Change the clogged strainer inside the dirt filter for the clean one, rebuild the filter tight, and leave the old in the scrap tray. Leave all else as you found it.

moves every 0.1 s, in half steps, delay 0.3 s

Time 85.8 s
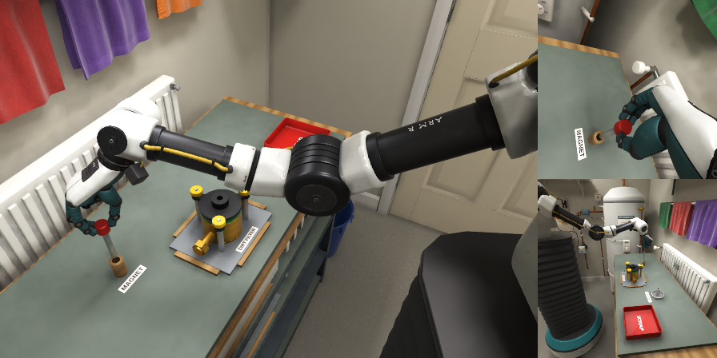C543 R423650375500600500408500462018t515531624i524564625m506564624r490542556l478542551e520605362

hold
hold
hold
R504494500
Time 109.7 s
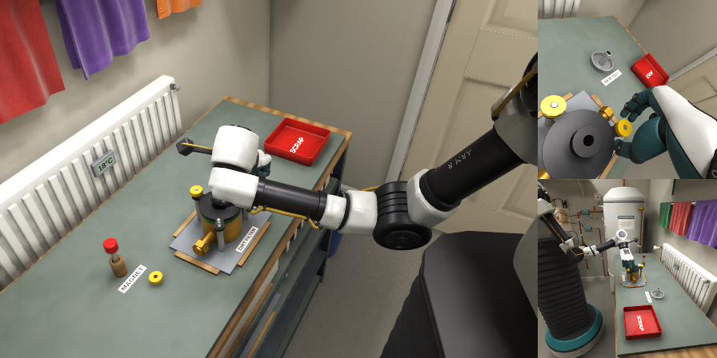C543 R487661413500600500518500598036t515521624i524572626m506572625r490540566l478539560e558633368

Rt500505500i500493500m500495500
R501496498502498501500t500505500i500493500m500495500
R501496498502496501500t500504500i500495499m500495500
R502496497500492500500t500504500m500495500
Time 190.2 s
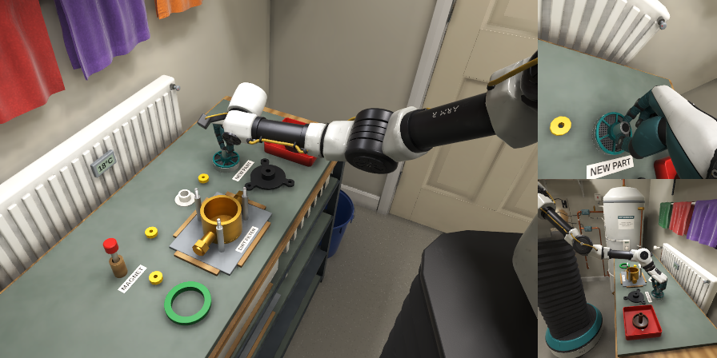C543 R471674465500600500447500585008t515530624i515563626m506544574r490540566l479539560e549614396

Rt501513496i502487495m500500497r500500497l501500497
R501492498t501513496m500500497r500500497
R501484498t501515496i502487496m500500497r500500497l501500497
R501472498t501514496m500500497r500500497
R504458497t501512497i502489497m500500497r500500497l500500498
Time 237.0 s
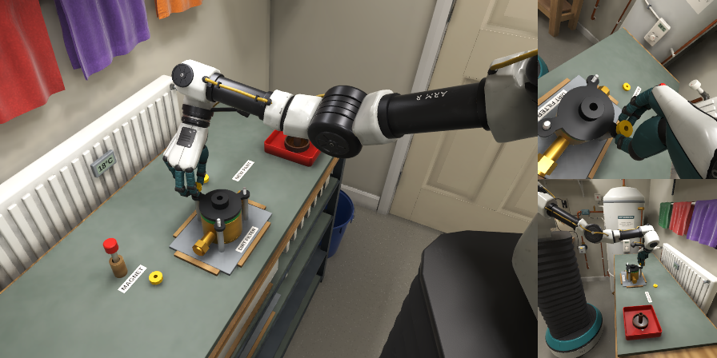C543 R461658411500600500465500406019t515529624i524562625m506564625r490544556l478542551e532602392

R504504497
R502508497
R502506497500502500500
R502502497500514500500
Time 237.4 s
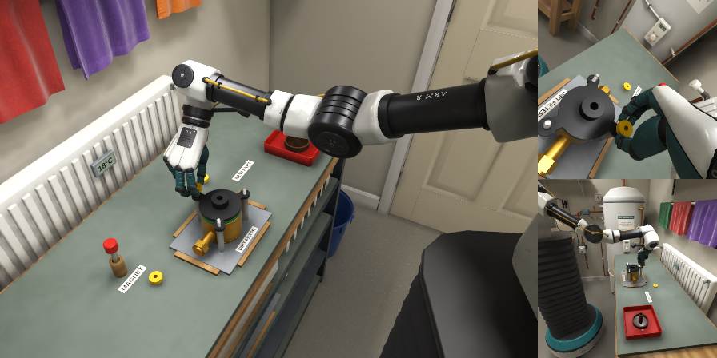C543 R461659411500600500465500406019t515529624i524562625m506564625r490544556l478542551e532601392

R504498497500528500500t500515496i498493498m500493497
R503498499502550501500t501517495i498492498m500492497
R501498498502568501500t501519494i498491497m500491496
R502498497500580500500t502520494i498490497m500490496
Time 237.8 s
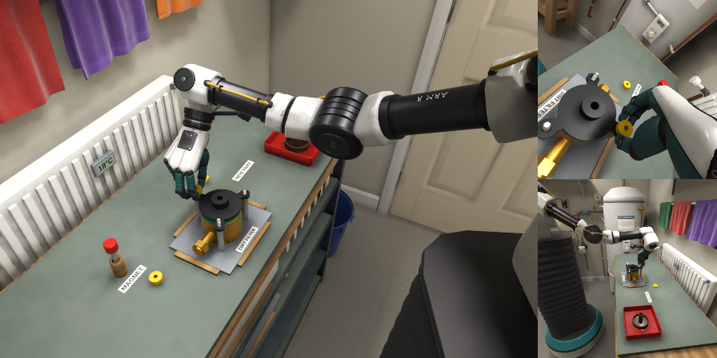C543 R461660411501600500454500411019t515529624i524562625m506564625r490544556l478542551e535604393

R501500498499590502500
R501500498499598502500
R501498498502604501500
R501498498500604500500t501518494m499491496
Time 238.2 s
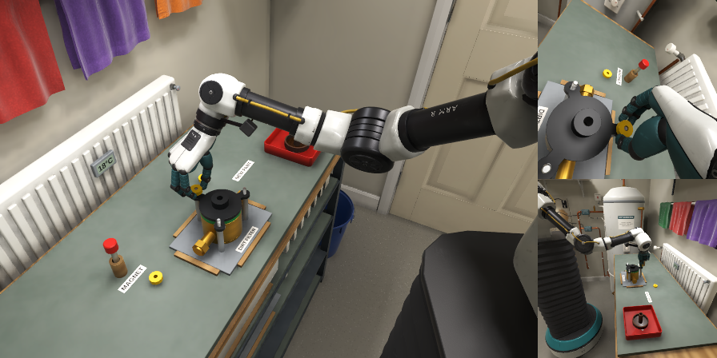C543 R461660411501600500418501442019t515529624i524562625m507564625r490544556l478542551e551616396

R501498498502596501500t501517494i499491497
R501498498502562501500t501516495i499492497m500492497
R501498498502526501500m500492497
Rt502518494i498491497m500491496
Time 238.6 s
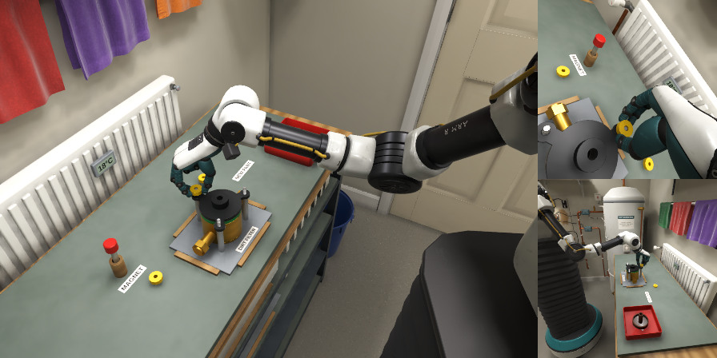C543 R460660411500600500401500513018t515529624i524562625m506564625r490544556l478542551e560625389

Rt502520494m499490496
Rt502519494
Rt501509498i499496499m500495499
Rt500499500i501500500m501500500
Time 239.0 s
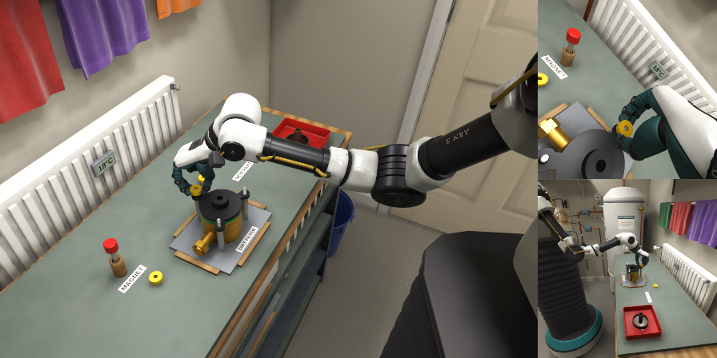C543 R460660411500600500402500518019t515529624i524562625m507564625r490544556l478542551e560626387

R489498491t500498500i500502500m500502500
R470496479t500496500i500504500m500504500
R455494478t500494500i500509500m500507500r500498502l500499502
R447494489i500508500r500499504l501498503
R453494511r500498507l501498505
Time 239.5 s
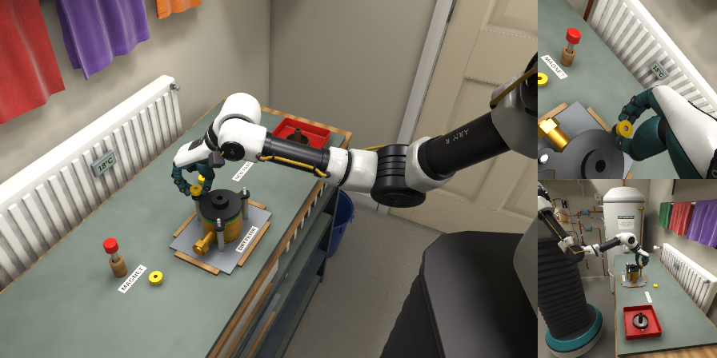C543 R459661411500600500402500518024t514525624i524563625m507565625r490544556l478542551e558626384

R467494530m499501500
R491496541t497506499r500500503
R516496545t495504499r500500502l500500502
R536496534t493501500r500500502
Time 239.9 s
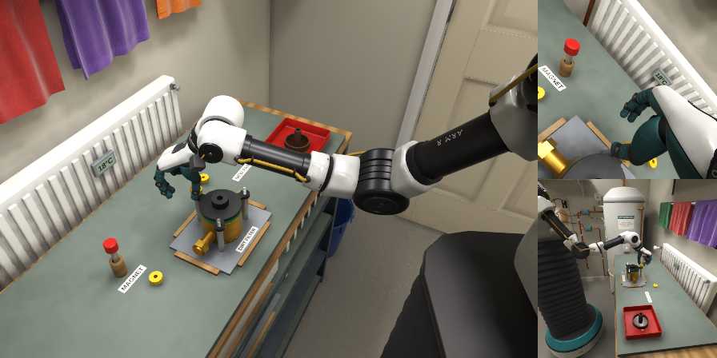C543 R450660410500600500402500518038t519518625i524572625m507572625r490541562l479539556e548623381

R549498511t493496501l500500502
R545498484t496493501r500500502l500500502
R534498464t499492501r500499501
R509496455t501495501r500499501
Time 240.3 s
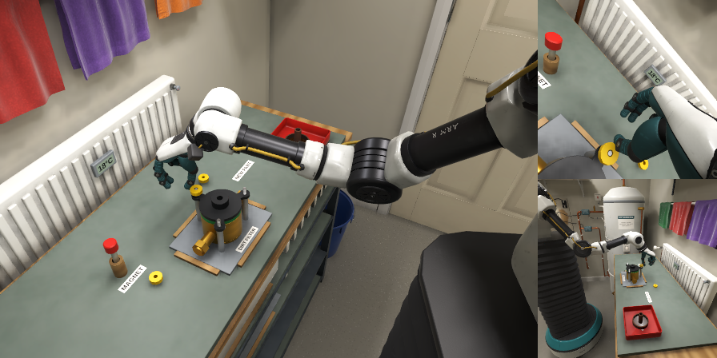C543 R454660417500600500402500518029t513528623i524572625m506572625r490541564l478539558e553623387

R487498454t503497501
R467496468t504499500
R456496489t504502500
R461496513t503505500
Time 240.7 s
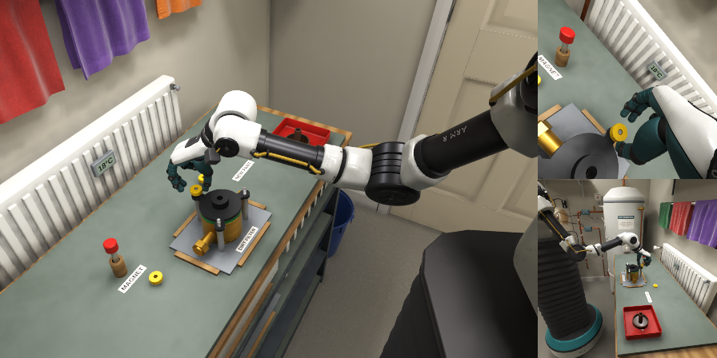C543 R458660411500600500402500518039t511518624i524572625m506572625r490540566l478539560e556626384

R473496533t500506500
R495498543t497506499
R517498544t495504499
R538498530t494501499
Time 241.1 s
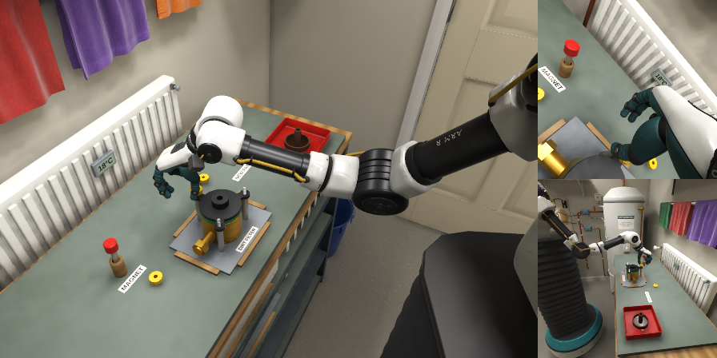C543 R450660410500600500402500518039t519518625i524572625m506572625r490540566l478539560e548623381

R550498509t494496500
R547500485t496493501
R535500465t499491502
R512498454t501491502
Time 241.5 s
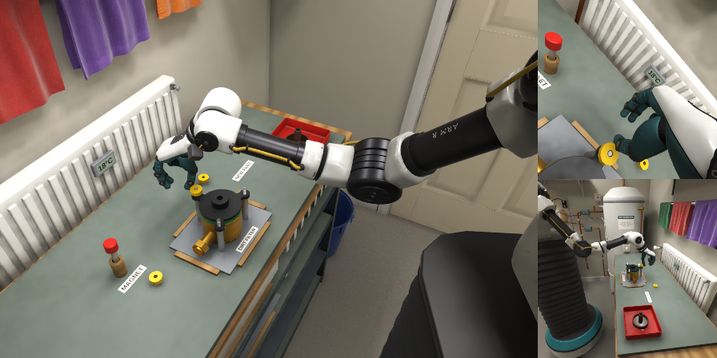C543 R454660417500600500402500518028t514529623i524572625m506572625r490540566l478539560e553623387

R490498451t504494501
R468498466t506498501
R457498487t505502500
R461498513t503504500
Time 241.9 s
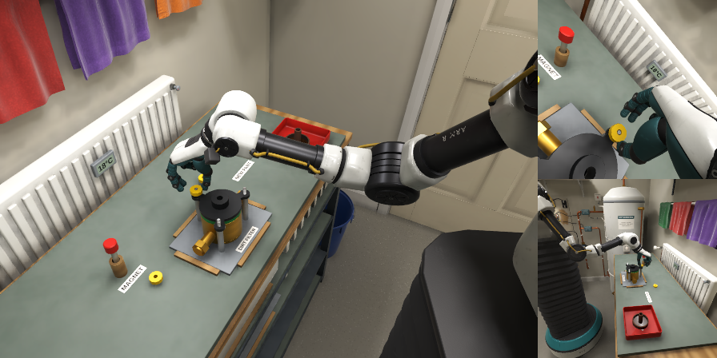C543 R457660410500600500402500518040t511516625i524572625m506572625r490540566l478539560e556626384

R473496533t501506499
R496498541t499505499
R517496544t495505499
R538498530t493501500
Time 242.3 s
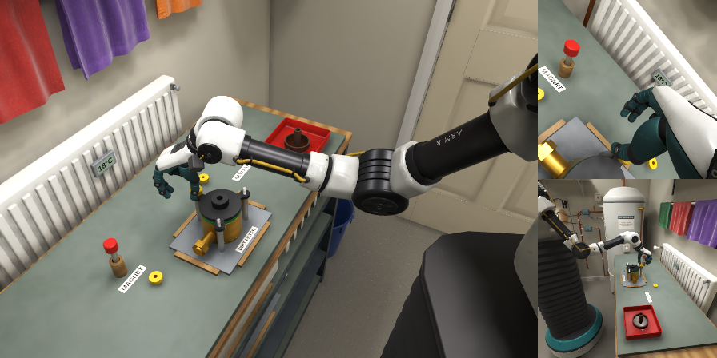C543 R450661410500600500402500518040t519517625i524572625m506572625r490540566l478539560e548623381

R550500509t493497501
R548500483t495494501
R536500463t498491501
R513498452t501492501
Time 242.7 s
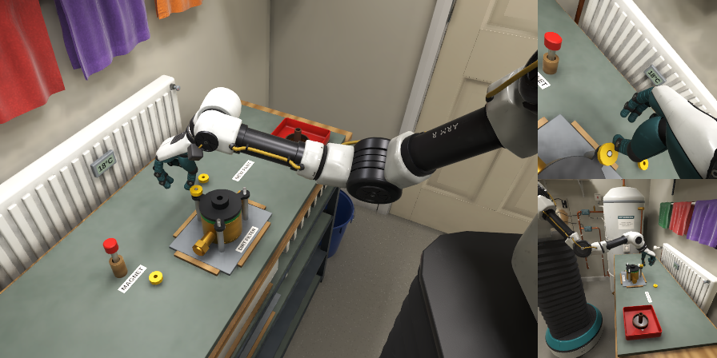C543 R452660417500600500402500518029t516528623i524572625m506572625r490540566l478539560e553623387

R488498452t503496501
R467496468t504499500
R457498487t505503500
R461498513t503505500
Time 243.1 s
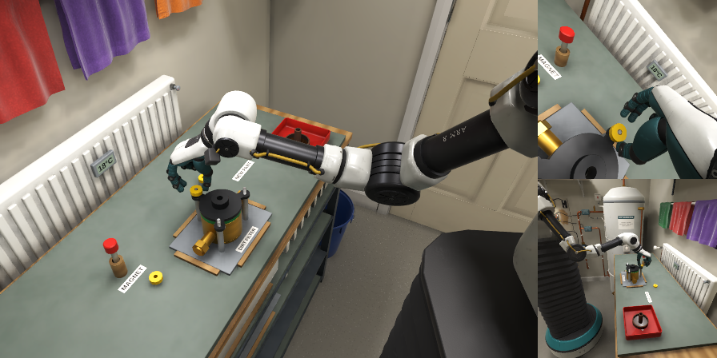C543 R457661410500600500402500518041t511516625i524572625m506572625r490540566l478539560e556626384

R473498533t501506500
R495496543t499506499
R517496544t496505499
R538496530t494501499
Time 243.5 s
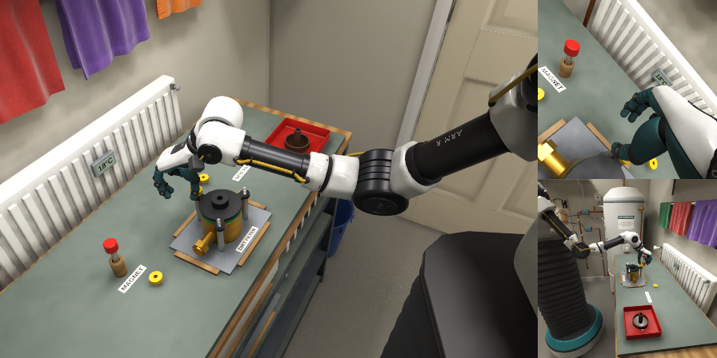C543 R450661410500600500402500518040t518517625i524572625m506572625r490540566l478539560e548623381

R550500509t493497500
R554500484t495494501
R551500462t498491502
R537498459498478499500t501491502
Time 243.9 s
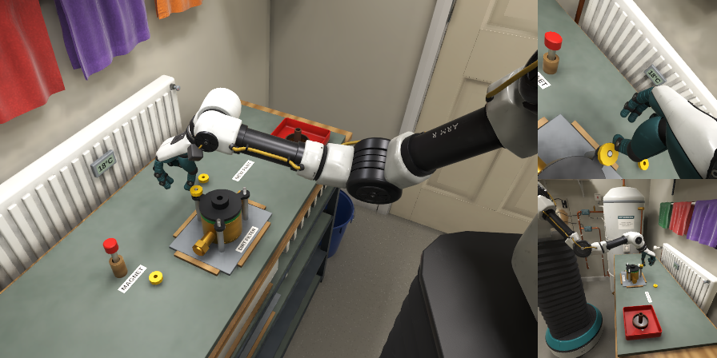C543 R452660417500600500402500518028t516528623i524572625m506572625r490540566l478539560e553623387

R519496474500442500500t502495501
R506496494500414500500t502500500
R501498503500406500500t502502500
R499496502498404499500t502503500
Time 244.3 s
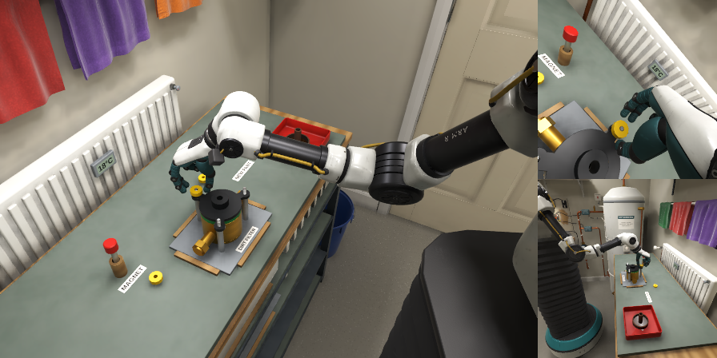C543 R461661411500600500400500509037t512520625i524572625m506572625r490540566l478539560e561625390

R500494500498404499500
R502492497499426502500
R502494497499460502500
hold
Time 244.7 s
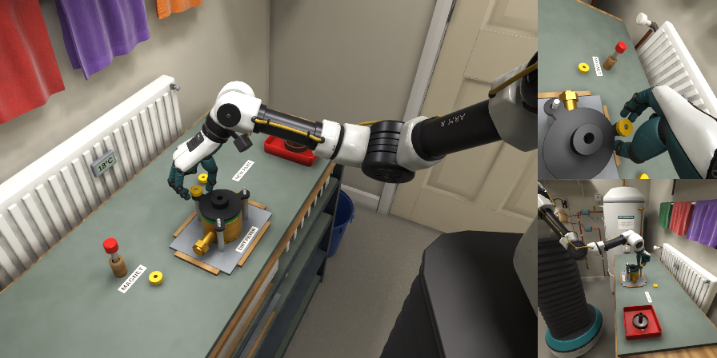C543 R461661412501600500419501442035t515521625i524572625m506572625r490540566l478539560e551616396

hold
hold
Rt500506500i500495500m500495500
hold
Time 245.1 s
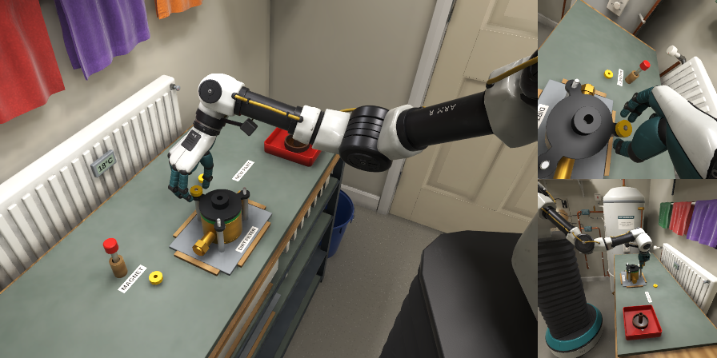C543 R461661412500600500430500428035t515522625i524572625m506572625r490540566l478539560e546613396

R502496497500502500500t500506500i500495500m500495500
R502496497502504501500t500505500i500495500m500495500
R503496499502508501500t500504499i499499500m500498500
R503496499500518500500t501512497i499496499m500495498r500500498l501500498
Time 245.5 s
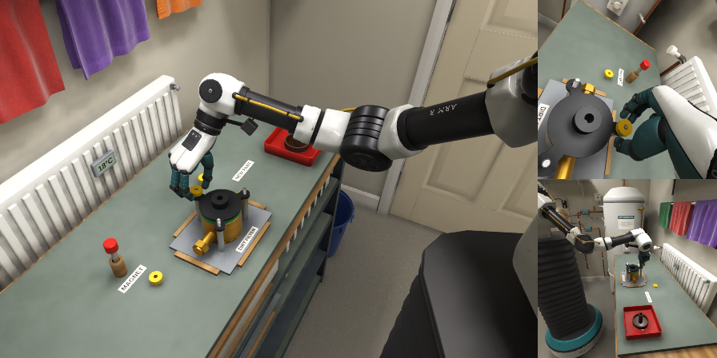C543 R461661412500600500430500428026t515527625i524567625m506568625r490540566l478539560e547613396

R503496499500548500500t502519493i499492497m500492496r500500497
R501496498500578500500t502520493i499490497m500490496l501500497
R502496497502598501500t502520493i498489497m500490496r500500497
R502496497502602501500r500500497l501500498
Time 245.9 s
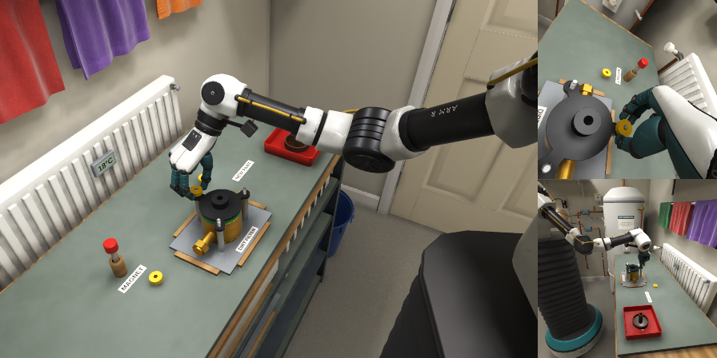C543 R461661412500600500424500435020t515530624i524566625m506566625r490540565l479539559e551615396

R500496496500604500500l500500498
R499496497500608500500r500500497l500500498
R501496498500612500500
R501496498502616501500r500501497l500501498
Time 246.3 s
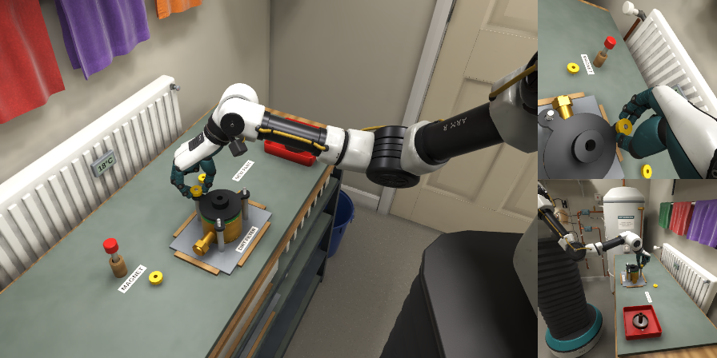C543 R461661412500600500400500494019t515531624i524565625m506565625r491540561l479539556e560625390

R501496498503602499500
R501496498503562499500
Rr499501498l500501498
hold
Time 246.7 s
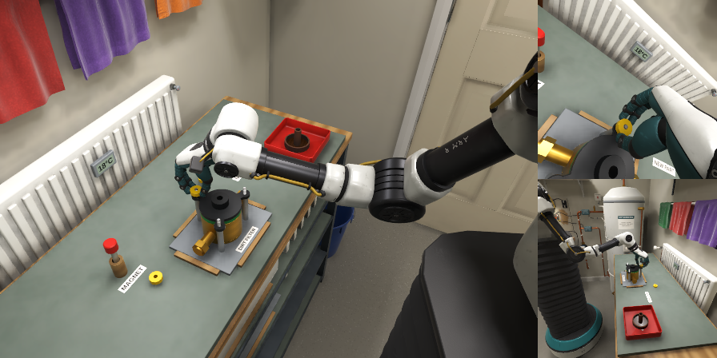C543 R461661411500600499429500570019t515531624i524565625m506565625r491541558l479540553e555630374

hold
R503496499500530500500r500502499l500501499
R501496498500554500500
R501496498501546498500
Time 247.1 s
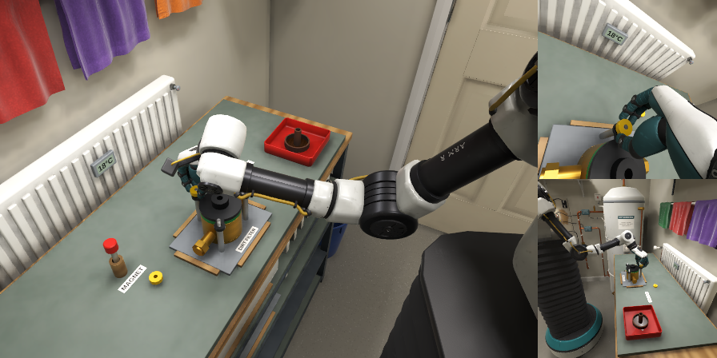C543 R461661411500600500436500577019t515531624i524565625m506565625r490541556l478541551e553630371

R501494498501520498500
hold
hold
R503496499502514501500
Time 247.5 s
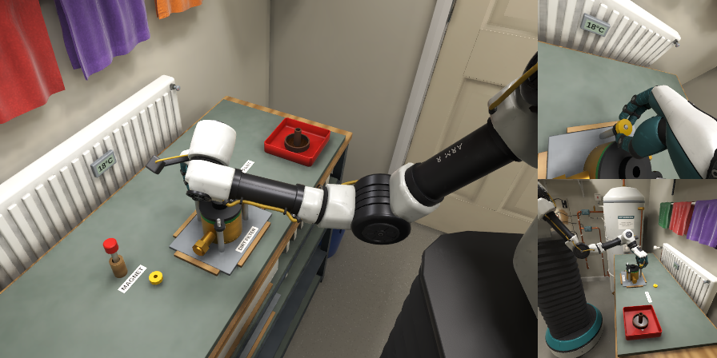C543 R461661411500600500458500591019t515531624i524565625m506564625r490543555l478542550e547628367

R503496499500532500500
R501496498500568500500
R501496498500598500500
R501496498500606500500
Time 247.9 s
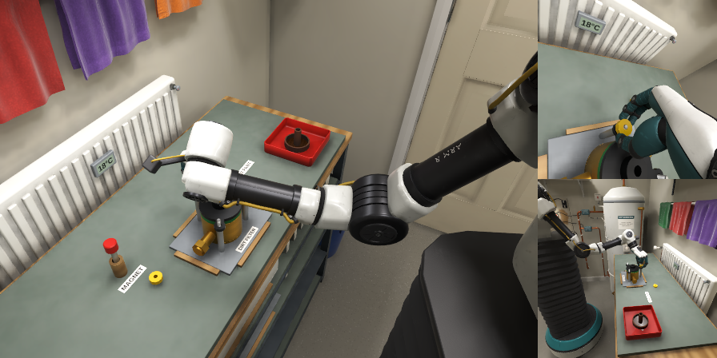C543 R461661411500600500464500593019t515531624i524565625m506564625r490543555l478542550e545627366

R501496498500600500500
R503496499501580498500
R503494499501546498500
hold
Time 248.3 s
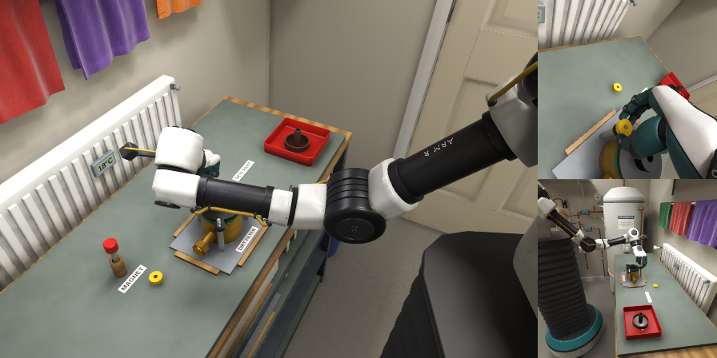C543 R460661411500600500524501597019t515531624i524564625m506564625r490543555l478542550e529616362

hold
hold
R503496499500520500500
R503496499500540500500
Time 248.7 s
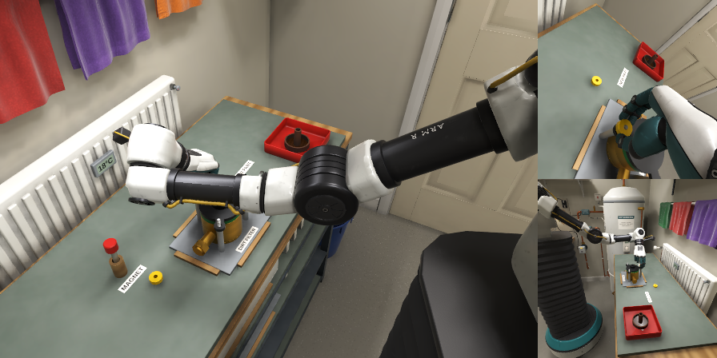C543 R460661411500600500551500586019t515531624i524564625m506564625r490543555l478542550e524610362

R503494499500546500500
R503494499500532500500
hold
hold
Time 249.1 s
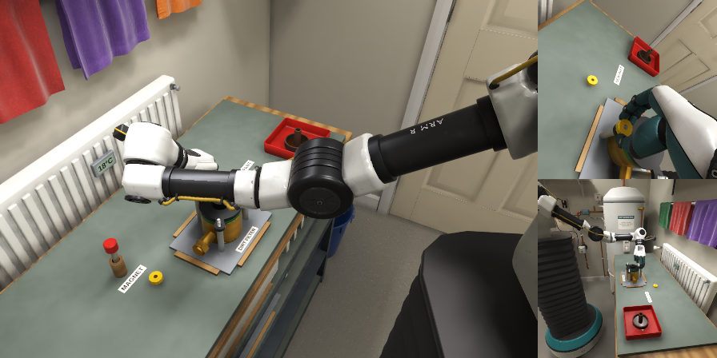C543 R460661411500600500567500574019t515531624i524564625m506564625r490543555l478542550e517601363

hold
Rt503514496i499493498m500494498
R505494498502496501500t501504499i500498499m500498499
R504494497502488501500t500499500i500501500m500501500
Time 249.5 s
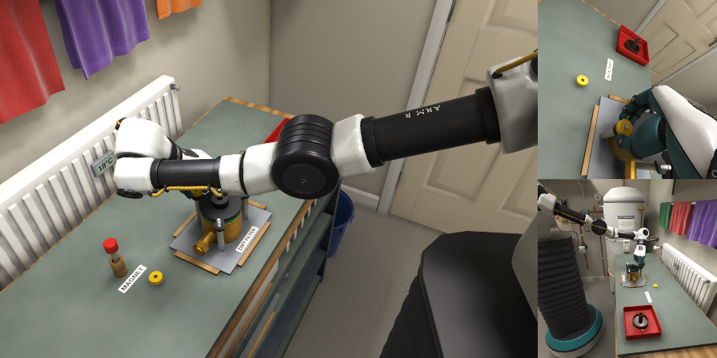C543 R460661411500600500572500570019t514531624i524564625m506564625r490543555l478542550e515597363

R504496497500476500500t500497500i500504500m500503500
R504496497500456500500t500495500i500506500m500506500
R504496497500438500500t500495500i500505500m500506500r500499502l500499501
R505498496500424500500m500503500r500498506l501498505
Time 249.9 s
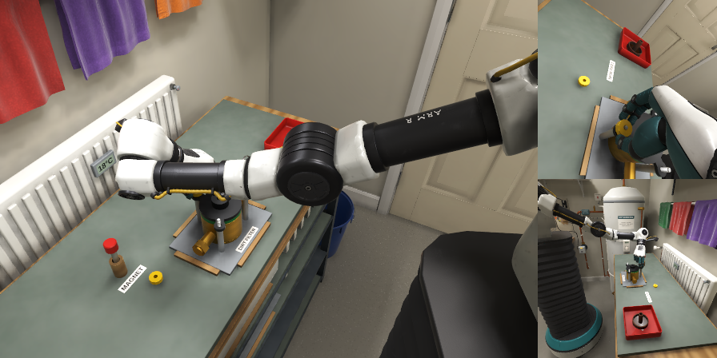C543 R460661412500600500563500577025t515527624i524567625m506567625r490543555l478542550e518602363

R502496497500408500500r500498504l501497505
R504498497500394500500r500499506l501498506
R503496499500386500500r500499505
R503496499500382500500i499500500
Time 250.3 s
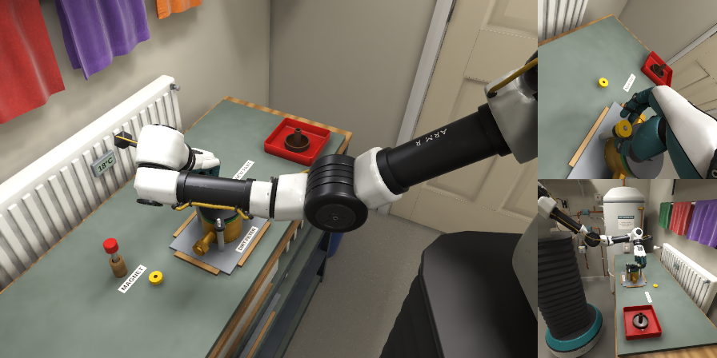C543 R460661411500600500513500599033t514523624i524571625m506571625r490541560l479539555e532618362

R501494498499380502500l500500502
R502496497499380502500r500500502
R501496498499382502500
R501496498499382502500
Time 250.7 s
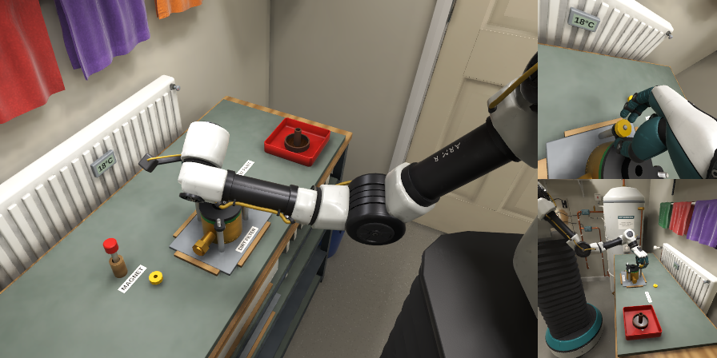C543 R461661412501600500437501578033t514523624i523571625m506571625r490540565l479539559e550629370

R501494498499386502500
R501494498499392502500
R501494498499418502500
R500494500497458501500
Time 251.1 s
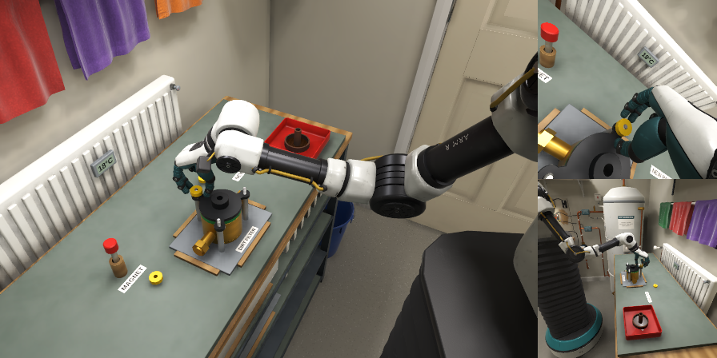C543 R461661412501600501401500511033t514523624i523571625m506571625r490540566l479539559e560627386

hold
R501496498
hold
Rt501505500i500496500m500496500
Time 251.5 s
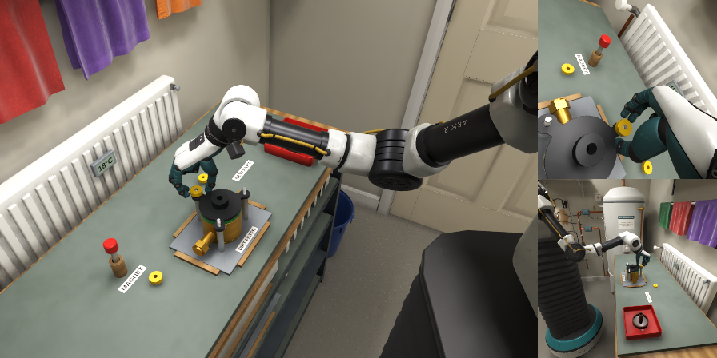C543 R461661412500600500401500483033t514523624i523571625m506571625r490540566l479539559e560622393

hold
Rt500505500i500496500m500496500
R501498498500502500500t500504500i500496500m500496500
R501498498500504500500t500501500i500498500m500498500
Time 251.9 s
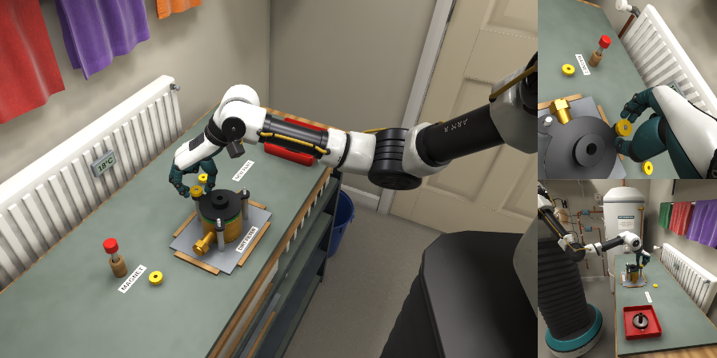C543 R461661412500600500401500484025t515527624i523567625m506568625r490540566l479539559e560622393

R502496497500508500500t500505498m500498499r500500499
R502496497502518501500t501512496i499496498m500496498r500500497l501501498
R502498497502548501500t502518495i499492498m500493497
R501496498500576500500t502516495i499492498r500500497l501500497
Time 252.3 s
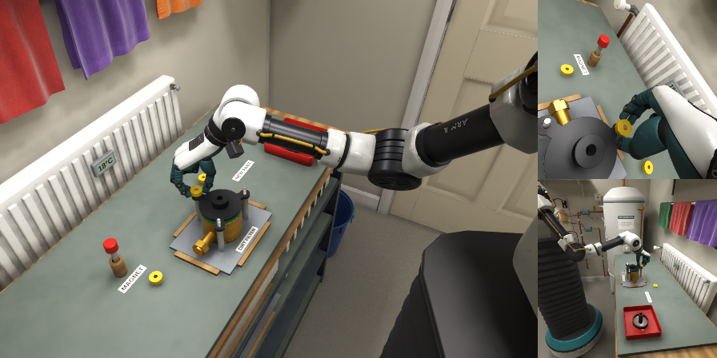C543 R461661412500600500401500488022t515529624i524566625m506566625r490540566l479539559e560622393

R501496498500592500500t502516495i499492498m500492497r500500497l500500497
R499496497500598500500t502518494i499490497m500491497r500500497
R499496497503598499500r500500497l500500498
R499496497503588499500t503519494i498490497r500500497l500501498
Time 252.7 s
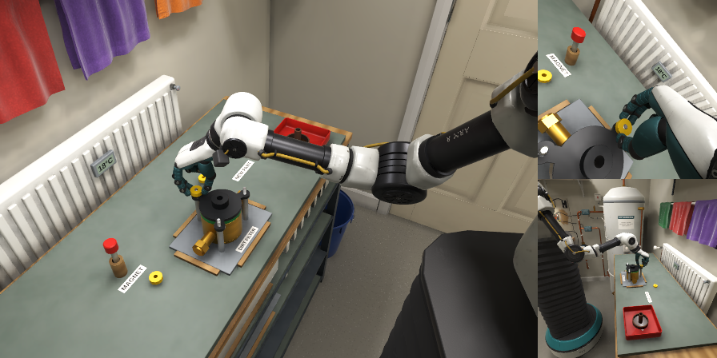C543 R461661412500600499404500529020t515531624i524566625m506565624r490540562l479539556e560627384

R501496498503556499500m499491497l500501498
Rt505519494r500501497l500501498
R502496501500504500500
Rt504513496i498494498m500495498l500501498
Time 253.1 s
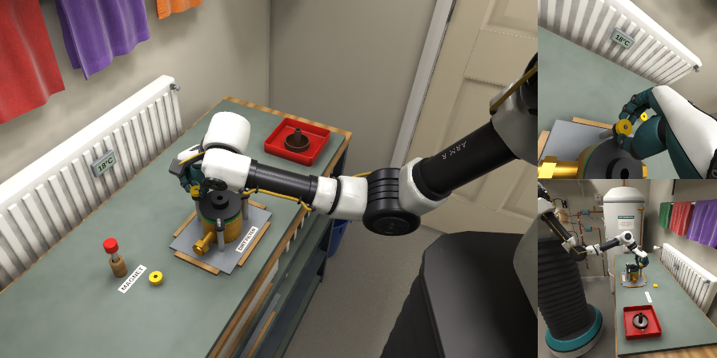C543 R461661411500600500435500576019t513531624i524565625m506565624r491540559l479540553e553630372

R501496498500500500500t504516495i498492498m500494498r499501499
R501496498500518500500t504518494i498491497m500493497
R501496498500546500500t503520493i498490497r499502499
R501496498500550500500t503519494
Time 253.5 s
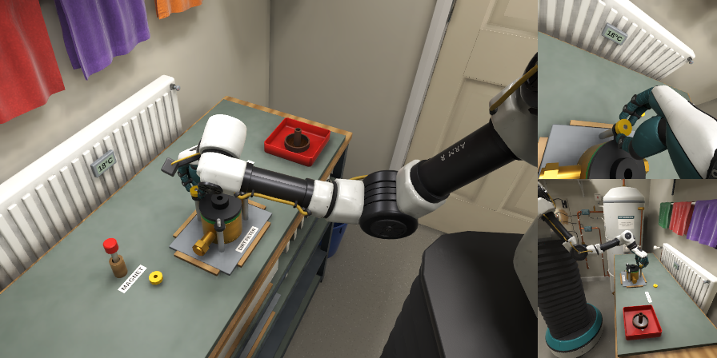C543 R461661411500600500436500577019t515530624i524565625m506564624r490541557l478541551e553630371

R501496498503530499500
hold
R503496499500502500500
hold
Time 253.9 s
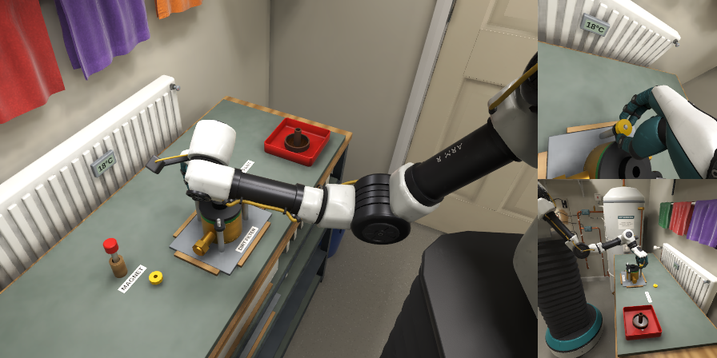C543 R461661411500600500458500591019t514531624i524565625m506564624r490543556l478542551e548628367

hold
R503496499500514500500
R503496499500532500500
R500498500500568500500
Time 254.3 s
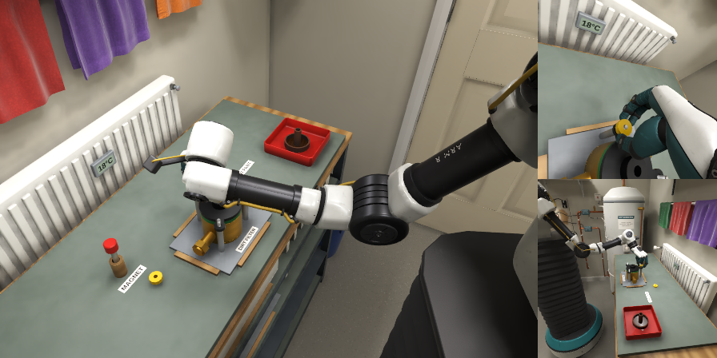C543 R461661411500600500459500591019t514531624i524565625m506564624r490543556l478542551e547628367

R501498498500598500500
R501496498501606498500t506520493
R500496500501600498500
R500496500501582498500t510519494m500494498
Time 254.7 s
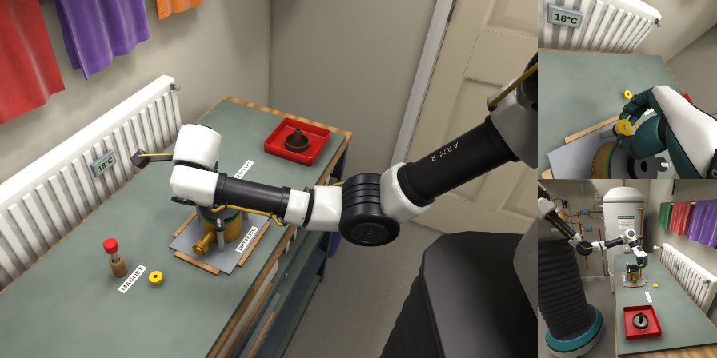C543 R461661411500600499507501600018t511531623i523564625m506563624r490543556l478542551e538623363

R501496498502548501500
R503496499t513520494m500493498
R503496499500504500500
Rt515520493
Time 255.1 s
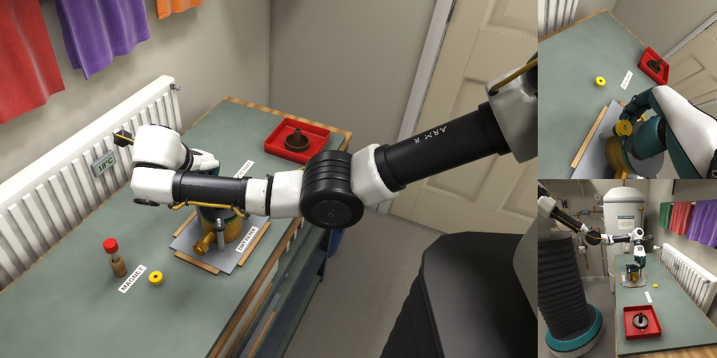C543 R460661411500600500549500587017t509531623i523563624m506564624r490543556l478542551e524610362

hold
Rt513517495i499493498m500494498
Rt505507498i499497499m500497499
Rt500499500i500501500m500501500
